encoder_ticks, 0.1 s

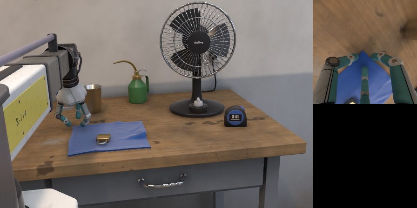R joints 6 125 125 0 -70 65, 820 -77 31, 34 -3 -94, 30 -94 14, 36, tips 0 -26 146, 22 13 146, -23 13 146. Torso joints 683. Camera -354 -179 424, 95 -14 -29, -15 -99 -3
2113,125,125,2048,1249,2793,36,0,-26,146,22,13,146,-23,13,146,683

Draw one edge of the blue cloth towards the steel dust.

2112,134,134,2045,1200,2794,36,0,-26,146,23,13,146,-23,13,146,683
